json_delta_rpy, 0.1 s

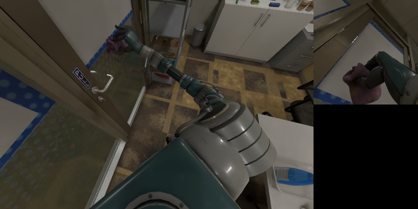R 645 -193 524, 80 59 -13, 11 8 99, 16, tips 27 15 124, 21 48 125, 3 45 125, -13 46 121, -28 87 110. Base. Head -37 62. Camera 105 -44 853, 37 -28 -88, -60 -80 0

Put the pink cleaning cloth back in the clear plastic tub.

{"arm": {"position": {"x": -2.9, "y": -4.0, "z": 1.2}, "grip": 0.01}}
